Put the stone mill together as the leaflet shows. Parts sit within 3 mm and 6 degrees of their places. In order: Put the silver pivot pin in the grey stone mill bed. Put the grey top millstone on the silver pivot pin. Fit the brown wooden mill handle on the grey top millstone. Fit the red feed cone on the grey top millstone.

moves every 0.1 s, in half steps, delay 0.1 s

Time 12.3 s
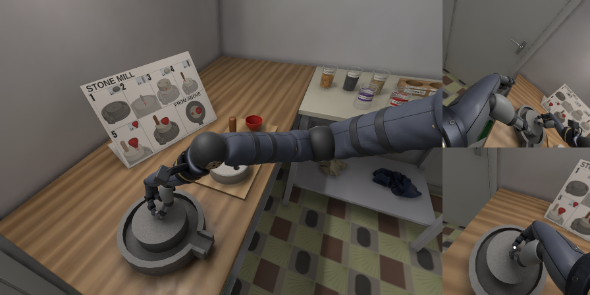C540 R456615324479592466415500553000t516536624i516557625m507545563r490543556l478542550e559594358 L463569252487530594598491517096t515512623i521394624m504394625r487393622l472396602e546611187

hold
R502500501
hold
hold
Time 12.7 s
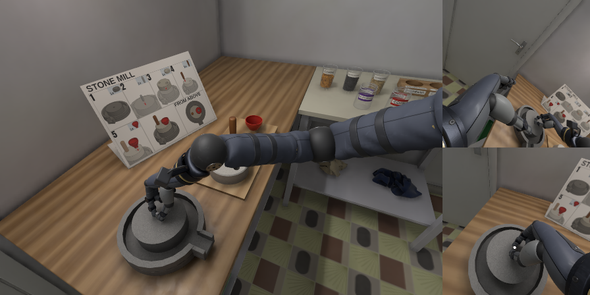C540 R457615324479592466415500553000t516536624i516557625m507545563r490543556l478542550e559594358 L463569252487530594598491517096t515512623i521394624m504394625r487393622l472396602e546611187

R500498500t500508498i501492497
R500496500t500503499i500497499
Rt500499500i500501500
R500498500498500499500t500498500i500502500
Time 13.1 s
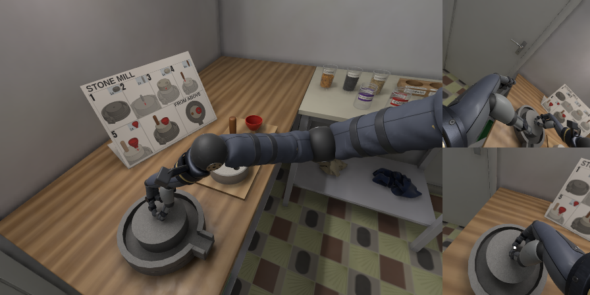C540 R457614324479592466415500553002t516535624i516558625m507545563r490543556l478542550e559594358 L463569252487530594598491517096t515512623i521394624m504394625r487393622l472396602e546611187

Rt501497500i500503500
R500500500500500500500t501496500i500504500
Rt500494500i499507500m500499505r500498504l500498504
R502488501t499493500i499508500m500499504r500499503l500499503
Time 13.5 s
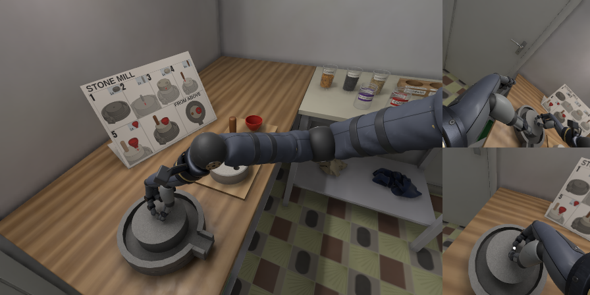C540 R457614324479592466415500553009t516530624i516564625m507544564r490542557l478541551e559594358 L463569252487530594598491517096t515512623i521394624m504394625r487393622l472396602e546611187

R506466506500502500500t499486500i499514500m500499508r500498506l501498505
R520458525504506497500t500483500i500517500r500500504l501499502
R542468551505512496500t500487500m500500506r500500504l500500502
R556480568506516494500t500493500r500500502l500500502e541486549
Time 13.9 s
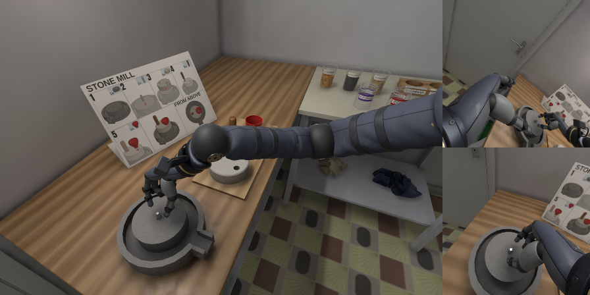C540 R460608328479592468417500555032t515515624i515580626m507543571r490541562l479540555e561592363 L463569252487530594598491517096t515512623i521394624m504394625r487393622l472396602e546611187

R563490575507516492500r500500502
R563496575507516492500r500500502l500500502
R563502572507516492500
R562502574508516493500r500499501l501500502
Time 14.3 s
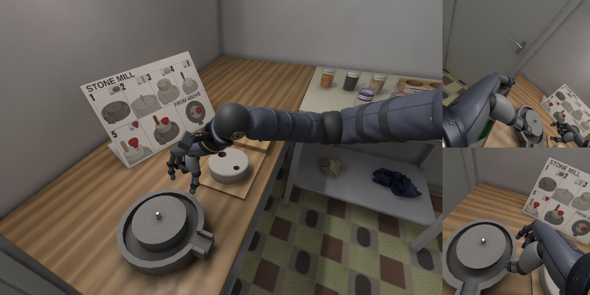C540 R476606347480595476426502567038t515510624i515583625m507543574r490541565l478540558e573589373 L463569252487530594598491517096t515512623i521394624m504394625r487393622l472396602e545611187

R562502577508516493500r500499501
R562506577507518492500
R563510575508518491500
R559514570509516492500e561466534
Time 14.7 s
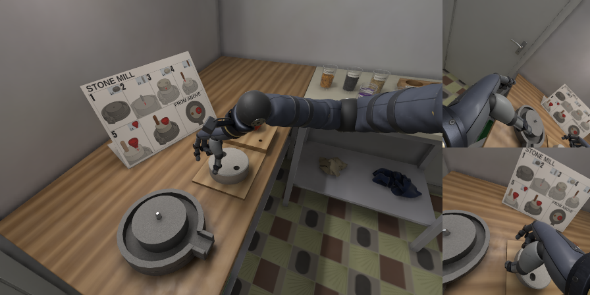C540 R490608364483597484435501576038t515510624i515583625m507543574r490540566l479540559e587584381 L463569252487530594598491517096t515512623i521394624m504394625r487393622l472396602e545611187

R554518567508514493500
R544522552505512496500
R526528531502508497500
R511524513
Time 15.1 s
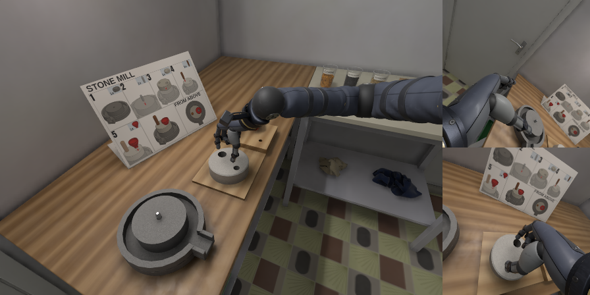C540 R499612375485598489442500581038t515510624i515583625m507543574r490540566l479540559e597579386 L463569252487530594598491517096t515512623i521394624m504394625r487393622l472396602e546611187

R503514504
hold
hold
R500500500
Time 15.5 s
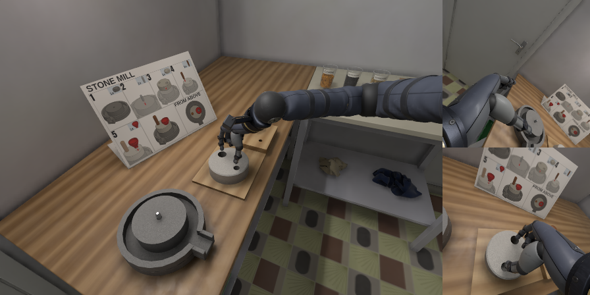C540 R500615376486598490443500582038t515510624i515583625m507543574r490540566l479540559e598579385 L463569252487530594598491517096t515512623i521394624m504394625r487393622l472396602e546611187

hold
hold
R500518500
R502534501503502499500
R502534501
